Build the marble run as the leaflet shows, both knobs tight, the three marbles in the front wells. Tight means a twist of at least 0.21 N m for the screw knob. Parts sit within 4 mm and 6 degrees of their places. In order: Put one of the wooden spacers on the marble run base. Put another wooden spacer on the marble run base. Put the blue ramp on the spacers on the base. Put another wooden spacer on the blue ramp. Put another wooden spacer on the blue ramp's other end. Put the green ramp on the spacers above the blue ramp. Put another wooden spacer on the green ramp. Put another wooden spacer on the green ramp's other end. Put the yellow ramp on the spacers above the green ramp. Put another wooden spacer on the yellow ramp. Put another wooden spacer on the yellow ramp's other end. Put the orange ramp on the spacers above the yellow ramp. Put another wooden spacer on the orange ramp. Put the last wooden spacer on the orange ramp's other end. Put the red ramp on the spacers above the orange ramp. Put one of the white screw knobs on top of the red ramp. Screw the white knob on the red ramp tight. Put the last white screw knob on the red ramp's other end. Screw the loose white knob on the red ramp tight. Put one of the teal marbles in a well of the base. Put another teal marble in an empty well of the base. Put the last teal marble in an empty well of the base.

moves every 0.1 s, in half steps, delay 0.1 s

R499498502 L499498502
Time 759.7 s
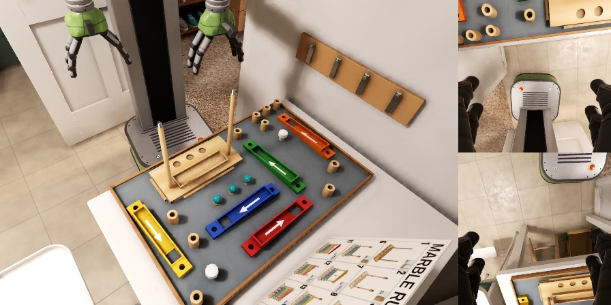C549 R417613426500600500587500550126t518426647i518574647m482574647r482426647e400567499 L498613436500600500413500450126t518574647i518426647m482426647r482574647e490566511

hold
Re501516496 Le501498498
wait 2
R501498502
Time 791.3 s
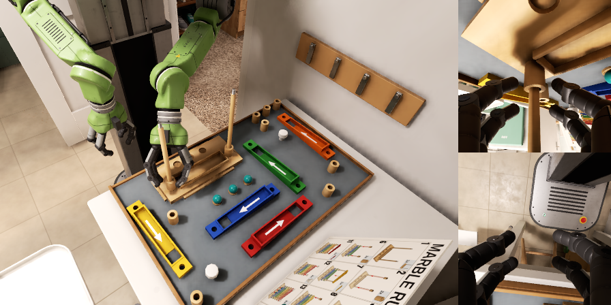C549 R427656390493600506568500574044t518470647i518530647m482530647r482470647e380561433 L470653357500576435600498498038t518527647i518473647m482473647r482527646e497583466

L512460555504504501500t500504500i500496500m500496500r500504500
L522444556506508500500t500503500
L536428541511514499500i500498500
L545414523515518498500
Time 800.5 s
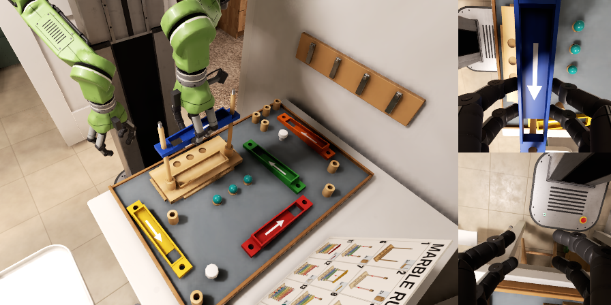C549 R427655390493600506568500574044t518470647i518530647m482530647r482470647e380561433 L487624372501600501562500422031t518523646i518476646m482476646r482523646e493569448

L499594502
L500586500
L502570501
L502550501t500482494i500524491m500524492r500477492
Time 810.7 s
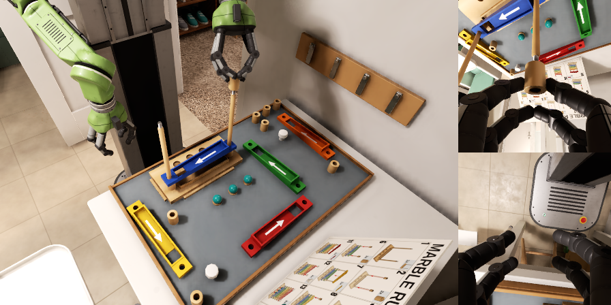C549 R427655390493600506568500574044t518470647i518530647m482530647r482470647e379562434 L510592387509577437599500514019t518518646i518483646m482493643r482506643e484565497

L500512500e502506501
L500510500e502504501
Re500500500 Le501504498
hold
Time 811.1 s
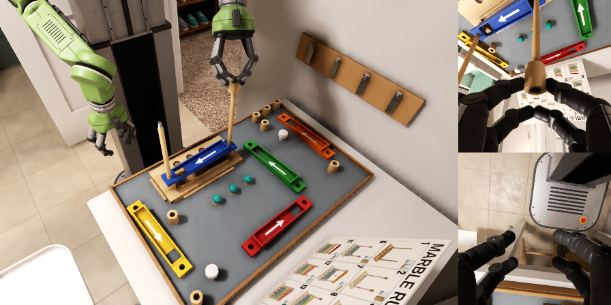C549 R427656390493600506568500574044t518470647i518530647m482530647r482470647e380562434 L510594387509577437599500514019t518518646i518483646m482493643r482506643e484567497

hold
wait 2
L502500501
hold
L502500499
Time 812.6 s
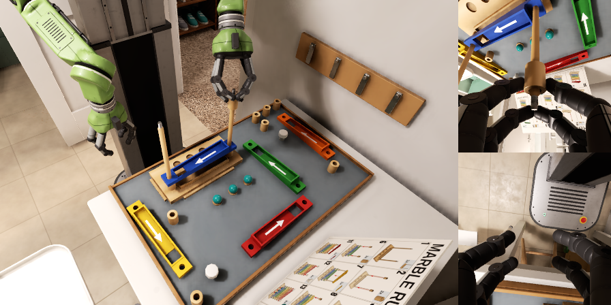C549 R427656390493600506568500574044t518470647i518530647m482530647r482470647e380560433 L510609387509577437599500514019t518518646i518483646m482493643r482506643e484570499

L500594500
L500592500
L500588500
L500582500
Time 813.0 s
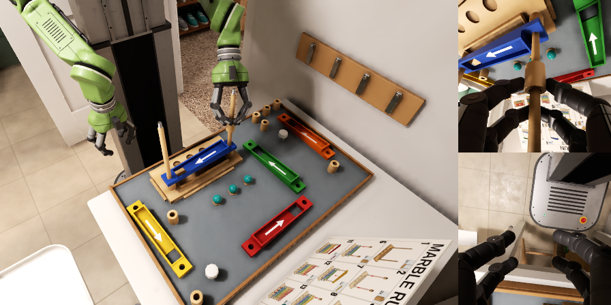C549 R427655390493600506568500574044t518470647i518530647m482530647r482470647e380560433 L510629387509577437599500514019t518518646i518483646m482493643r482506643e483572500

L502566501
L502546501t500491496i500512496m500504498r500497498
L499524502t500497499i500504499m500501500r500499500
Lt500501500i500499500m500499500r500501500
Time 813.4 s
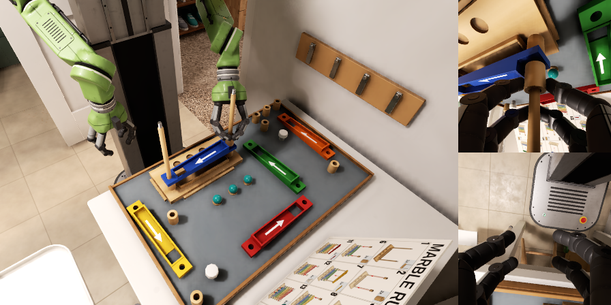C549 R427655390493600506568500574044t518470647i518530647m482530647r482470647e380560433 L510642387509577437599500514019t518518646i518483647m482493643r482506643e484575498

Lt500501500i500499500m500498500r500501500
Lt500502500i500498500m500498500r500502500
Lt500502500i500498500m500497500r500503500
Lt500505500i500494500m500492501r500508501
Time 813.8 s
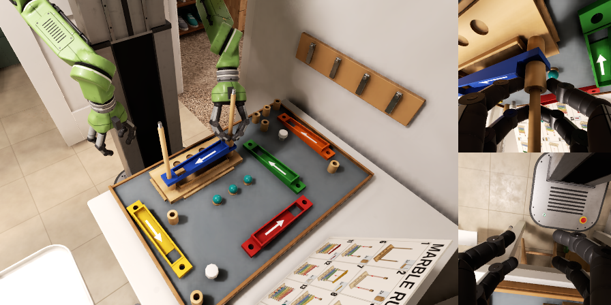C549 R427655390493600506568500574044t518470647i518530647m482530647r482470647e380560433 L510642387509577437599500514023t518520647i518481647m482491643r482508643e484575498

Lt500507500i500490500m500486503r500515503
Lt500505500i500489500m500486503r500515503
Li500493500m500489502r500512502
Li500499500m500494501
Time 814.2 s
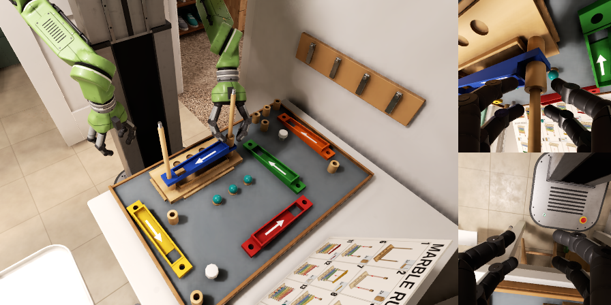C549 R427655390493600506568500574044t518470647i518530647m482530647r482470647e380560433 L510642387509577437599500514039t518527647i518471647m482478646r482522646e484575498

Li500502500
Li500503500
Lm500499500
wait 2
L498490520
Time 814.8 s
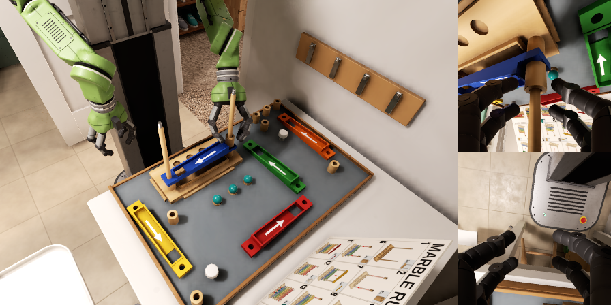C549 R427655390493600506568500574044t518470647i518530647m482530647r482470647e380560433 L510642387509577437599500514038t518527647i518473647m482474646r482526646e484575498

L496482543t500501500i500499500m500498500r500502500
L503488563500494500500
L513506572498486499500m500499500
L529534568496478499500
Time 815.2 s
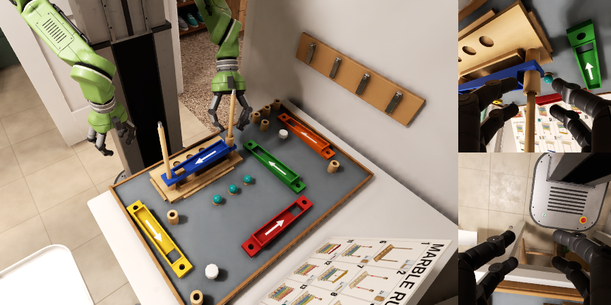C549 R427655390493600506568500574044t518470647i518530647m482530647r482470647e380560433 L510640397511578438599500517039t518528647i518472647m482472646r482528646e479570504

L545556554496472499500
L562552522498466499500
L575532486501466498500
L578508451504470501500
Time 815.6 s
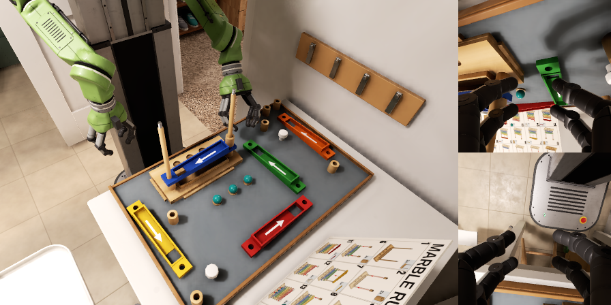C549 R427655390493600506568500574044t518470647i518530647m482530647r482470647e380560433 L521649406524576440593500538040t518528647i518472647m482472646r482528646e467568503

L578490430504474501500
L579480427504476501500
L581480433502476501500
L587484448502476501500
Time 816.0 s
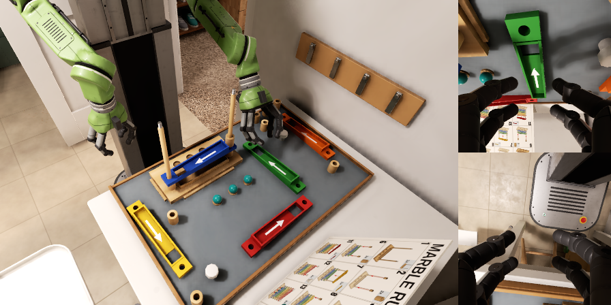C549 R427655390493600506568500574044t518470647i518530647m482530647r482470647e380560433 L538647392535577447584500555040t518528647i518472647m482472646r482528646e476577490

L594488460500478500500
L600490470501478498500
L603494479501480498500
L605494488501484498500
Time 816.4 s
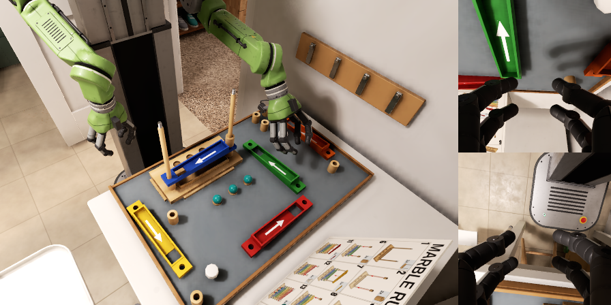C549 R427655390493600506568500574044t518470647i518530647m482530647r482470647e380560433 L559645384543577453573500568040t518528647i518472647m482472646r482528646e484582474

L604494494500488500500
L597500496500490500500
L584508497
L558520493501496498500
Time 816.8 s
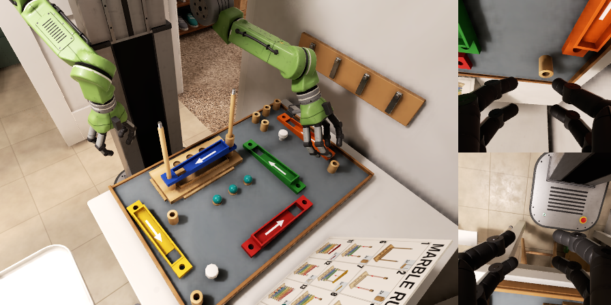C549 R427655390493600506568500574044t518470647i518530647m482530647r482470647e380560433 L581645383547577457568500574040t518528647i518472647m482472646r482528646e494584461

L534528489
L514520494
hold
L498500501
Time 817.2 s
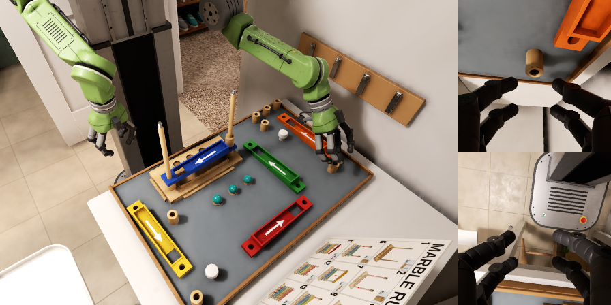C549 R427656390493600506568500574044t518470647i518530647m482530647r482470647e380560433 L588649381548577457567500574040t518528647i518472647m482472646r482528646e500584456

hold
hold
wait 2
L498500501
hold
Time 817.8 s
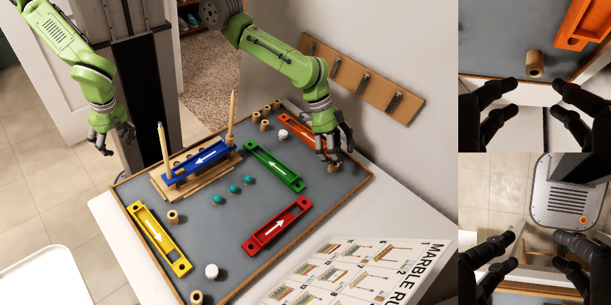C549 R427656390493600506568500574044t518470647i518530647m482530647r482470647e380560433 L588649381548577457567500575040t518528647i518472647m482472646r482528646e500584456

hold
hold
L508512492
L516528486
L514536487
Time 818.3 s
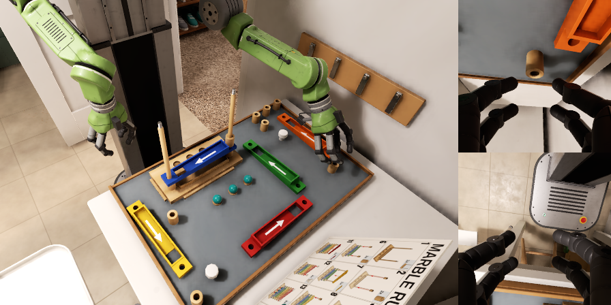C549 R427655390493600506568500574044t518470647i518530647m482530647r482470647e380560433 L589650381548577458567500575040t518528647i518472647m482472646r482528646e501584455

L505534495
L500520500
hold
hold
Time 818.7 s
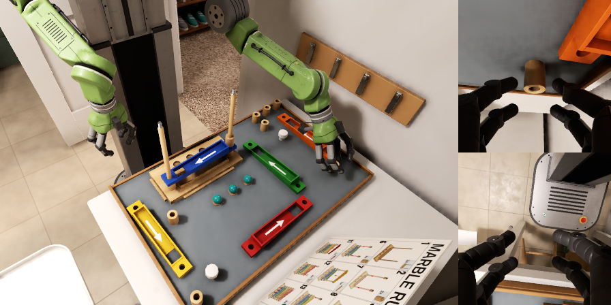C549 R427656390493600506568500574044t518470647i518530647m482530647r482470647e380560433 L591657379548577458567500575040t518528647i518472647m482472646r482528646e504584452

Lt500497500i500503500m500502500r500498500
Lt500492500i500509500m500508500r500492500
Lt500488500i500512500m500512500r500489500
Lt500490500i500511500m500511500r500489500
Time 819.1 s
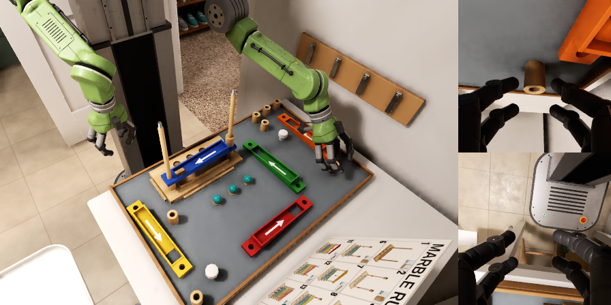C549 R427656390493600506568500574044t518470647i518530647m482530647r482470647e380560433 L590657379548577457567500575034t518525647i518475647m482474646r482526646e504584452

Lt500495500i500505500m500505500r500496500
Lt500501499i500500499m500504500r500496500
L500500500t500495498i500508497m500505498r500496498
Lt500490496i500515494m500511496r500490496
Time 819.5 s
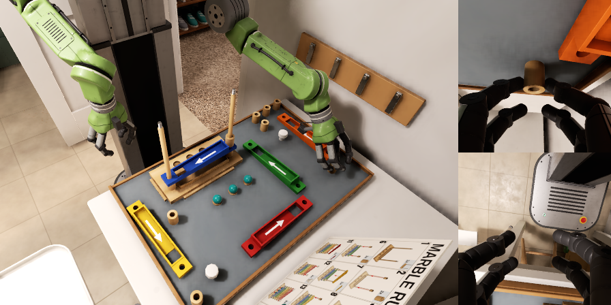C549 R427656390493600506568500574044t518470647i518530647m482530647r482470647e380560433 L590657379548577457567500575022t518518647i518480648m482484646r482517646e504584452

Lt500486495i500519493m500514494r500486494
Lr500489496
hold
Li500519493
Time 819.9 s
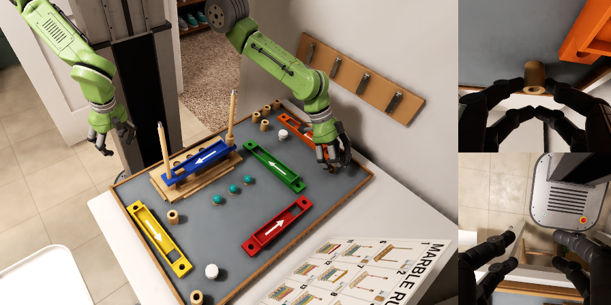C549 R427656390493600506568500574044t518470647i518530647m482530647r482470647e380560433 L591657379548577458567500575019t518517646i518482647m482494643r482507643e504584452

hold
L500494500
L498474499
L494452500500502500500
L478434496500506500500
L457426490500510500500
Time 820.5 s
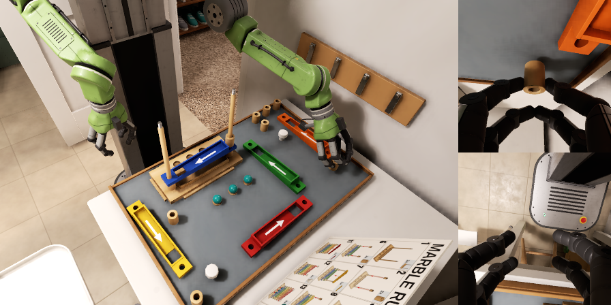C549 R427656390493600506568500574044t518470647i518530647m482530647r482470647e380560433 L590652379548577457567500574019t518517646i518482647m482494643r482507643e503584453

L436428484500512500500
L422432480498516499500
L417434479498518499500
L415436478499518502500
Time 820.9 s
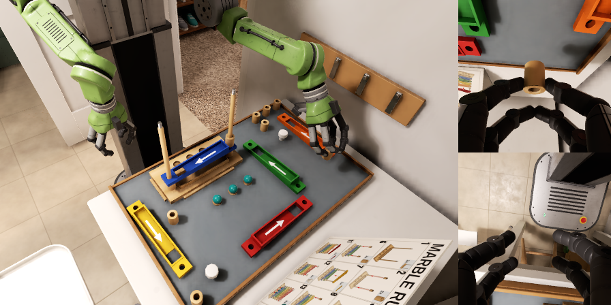C549 R427656390493600506568500574044t518470647i518530647m482530647r482470647e380560433 L577636376544576453573499568019t518517646i518482647m482494643r482507643e496583459

L415438478499518502500
L417438479500518500500
L417436479500518500500
Re500498500 L415436478499518502500e495498519
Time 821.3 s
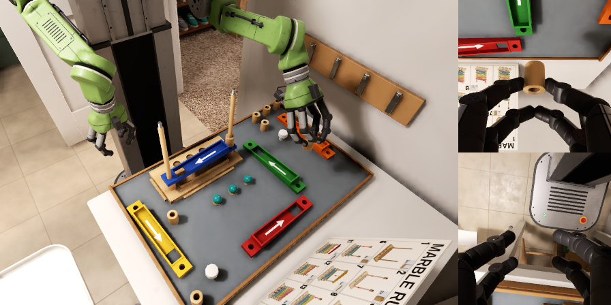C549 R427656390493600506568500574044t518470647i518530647m482530647r482470647e380560433 L559623371538576448581499558019t518517646i518482647m482494643r482507643e491581466

L415436478499518502500
L417436479500518500500
L417436479500518500500
L415438478499518502500
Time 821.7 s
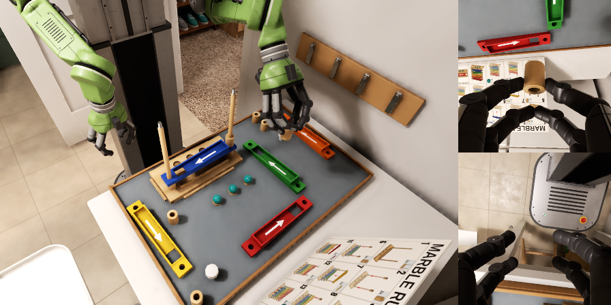C549 R427656390493600506568500574044t518470647i518530647m482530647r482470647e380560433 L541609367531576443588499548019t518517646i518482647m482494643r482507643e490580470

L410444479499518502500
L407450482499520502500
L402462485501520502500
L397472488502518501500
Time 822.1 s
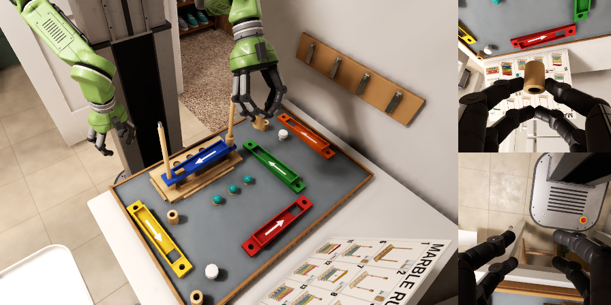C549 R427656390493600506568500574044t518470647i518530647m482530647r482470647e380560433 L522596362524576440593499536019t518517646i518482647m482494643r482507643e493578470

L393476489500516500500
L393480491499516502500
L393484491499516502500
L395484489499514502500
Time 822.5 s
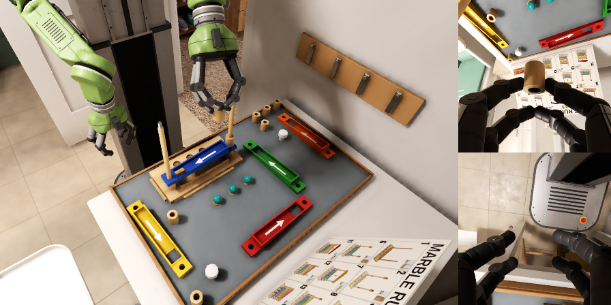C549 R427656390493600506568500574044t518470647i518530647m482530647r482470647e380560433 L499591360516576438597499525019t518517646i518482647m482494643r482507643e495577468

L399486488501512502500
L408492489502512501500
L426504490
L450514494499504502500
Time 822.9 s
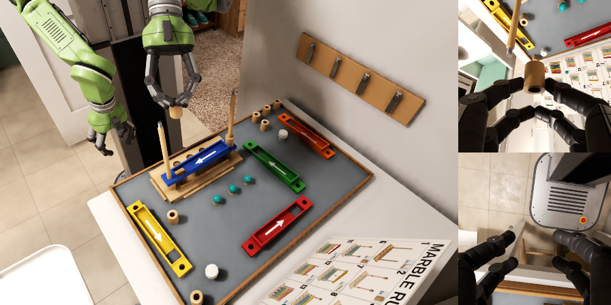C549 R427656390493600506568500574044t518470647i518530647m482530647r482470647e380560433 L477588358511577437599499516019t518517646i518482647m482494643r482507643e495576461

L476512497
hold
L502500501
L501500502500502500500
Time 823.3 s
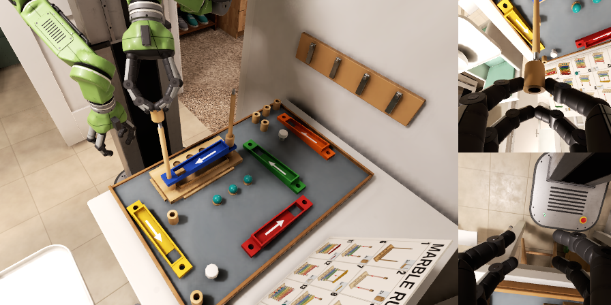C549 R427656390493600506568500574044t518470647i518530647m482530647r482470647e380560433 L470590357509577436599500514019t518517646i518482647m482494643r482507643e494576459

hold
L500500500
hold
hold
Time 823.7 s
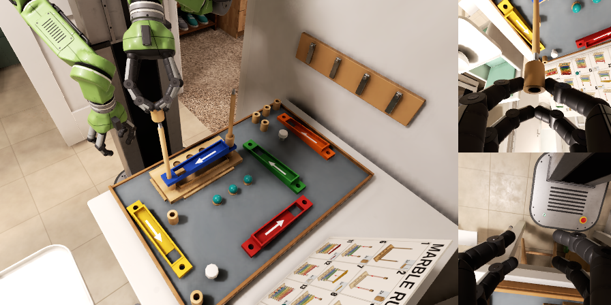C549 R427656390493600506568500574044t518470647i518530647m482530647r482470647e380560433 L470590357509577436599500513019t518517646i518482647m482494643r482507643e494576459

hold
L504498501
hold
L502500501
hold
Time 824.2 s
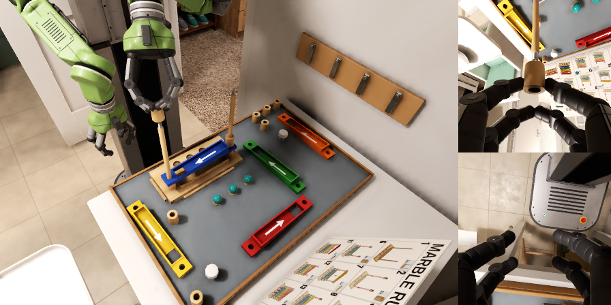C549 R427656390493600506568500574044t518470647i518530647m482530647r482470647e380560433 L470590357509577436599500513019t518517646i518482647m482494643r482507643e494576459

hold
L502502499
L503504497502498501500
L503508497504498501500
L502510499
L502512501
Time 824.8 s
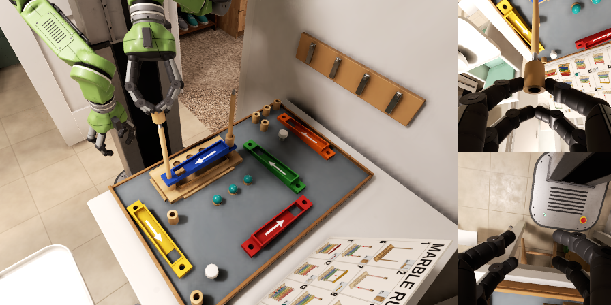C549 R427656390493600506568500574044t518470647i518530647m482530647r482470647e380560433 L471591356509577437599500514019t518517646i518482647m482494643r482507643e494576458

L499512502
L499510502
L499508502
L502504501
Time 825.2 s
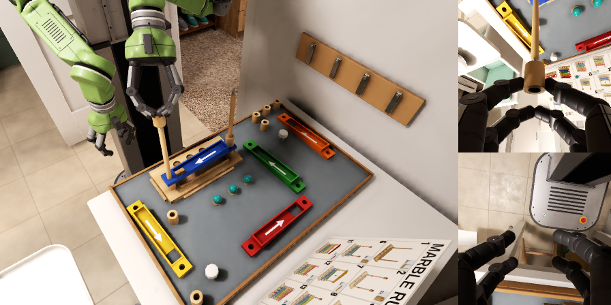C549 R427656390493600506568500574044t518470647i518530647m482530647r482470647e380560433 L471593356509578438599500514019t518517646i518482647m482494643r482507643e494577459

hold
hold
hold
L499518502
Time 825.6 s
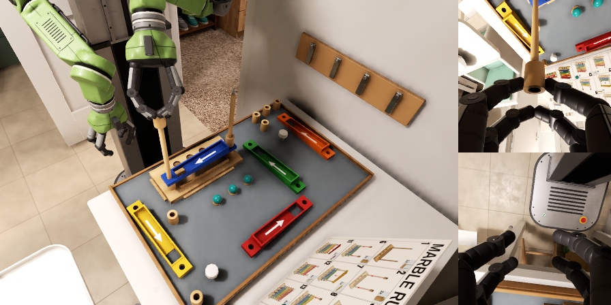C549 R427656390493600506568500574044t518470647i518530647m482530647r482470647e380560433 L471594356509578438599500514019t518517646i518482647m482494643r482507643e494577459

L499540502
L499560502
L502572501
L502584501
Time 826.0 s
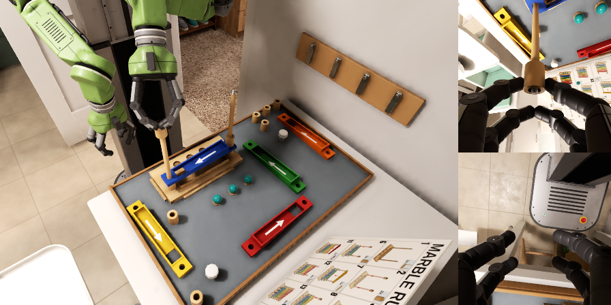C549 R427656390493600506568500574044t518470647i518530647m482530647r482470647e380560433 L471604356509578438599500514019t518517646i518482647m482494643r482507643e495578461

L502590501
L500592500
L499592502
L499590502
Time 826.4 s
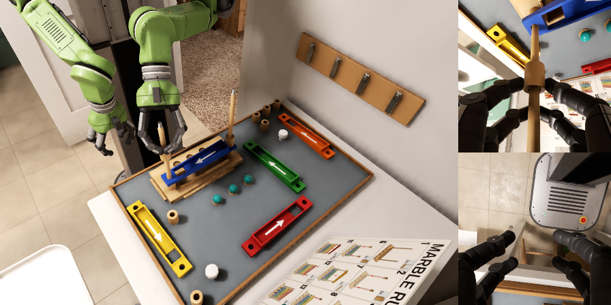C549 R427655390493600506568500574044t518470647i518530647m482530647r482470647e380560433 L471623356509578438599500514019t518517646i518482647m482494643r482507643e497580465

L501584502
L502564501
L502546501t500491497i500514496m500503499r500497499
L500524500t500497499i500505499m500501500r500499500
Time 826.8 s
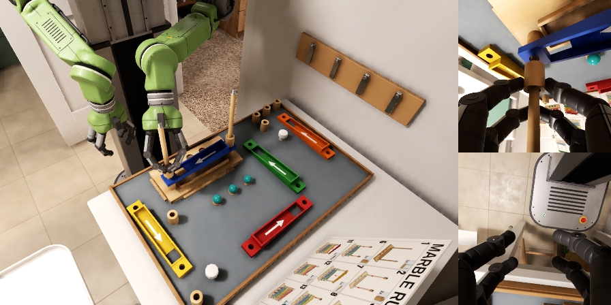C549 R427656390493600506568500574044t518470647i518530647m482530647r482470647e380560433 L471640356509578438599500514019t518517646i518482647m482494643r482507643e497582465

Lt500501500i500499500m500499500r500501500
Lt500501500m500499500r500501500
Lt500502500i500498500m500498500r500502500
Lt500502500i500498500m500498500r500503500
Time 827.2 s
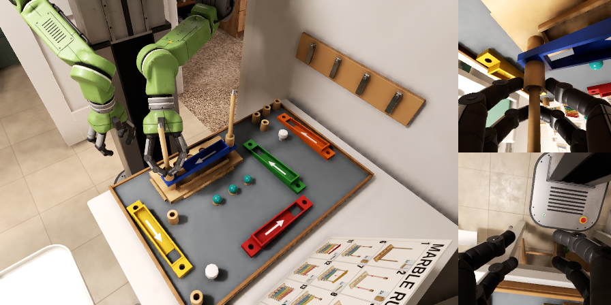C549 R427656390493600506568500574044t518470647i518530647m482530647r482470647e380560433 L471642356509578438599500514023t518519647i518480647m482493643r482508643e497583465

Lt500506500i500495500m500492501r500508501
Lt500508499i500493499m500485502r500514502
Lt500506500m500485503r500514503
Lm500488502r500511502
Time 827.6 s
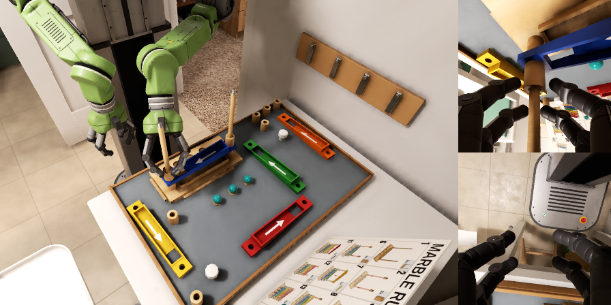C549 R427656390493600506568500574044t518470647i518530647m482530647r482470647e380560433 L471641356509578438599500514035t518526646i518475647m482483644r482518644e497583465

Li500499500
Lr500503501
Lm500498501r500502501
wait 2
L498490522
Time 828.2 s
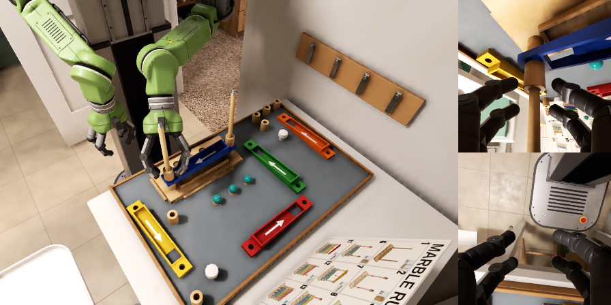C549 R427656390493600506568500574044t518470647i518530647m482530647r482470647e380560433 L471641356509578438599500514038t518527647i518473646m482473647r482527647e497583465

L497480549t500502500i500497500m500497500r500503500
L508478569t500503500r500504500
L521482581504498501500i500497500m500497500
L543496585506494502500
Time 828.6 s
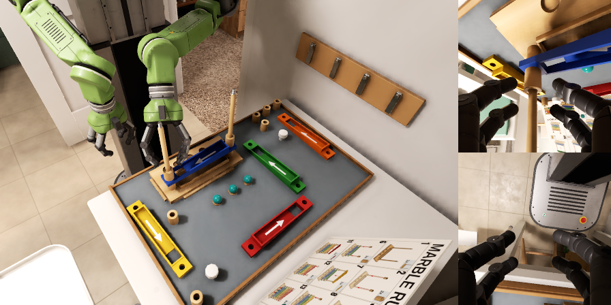C549 R427656390493600506568500574044t518470647i518530647m482530647r482470647e380560433 L471638365509578438599500514042t518529647i518471646m482471647r482529647e501581472

L562508582508492502500
L571514580510492503500
L571516580508494500500
L570516582508494500500
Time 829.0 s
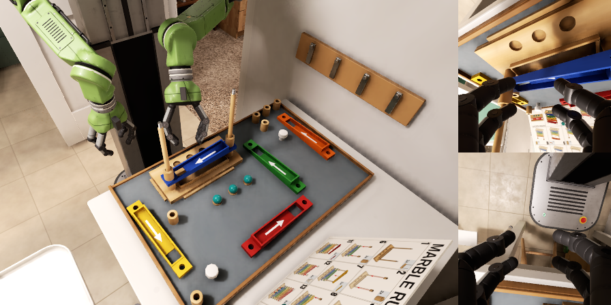C549 R427655390493600506568500574044t518470647i518530647m482530647r482470647e380560433 L483639384511581443598501519044t518530647i518470646m482470647r482531647e507576488

L572516583508492502500
L573516581508492502500
Re500498500 L574516577510492501500e406476569
L575514558514488502500e368494527
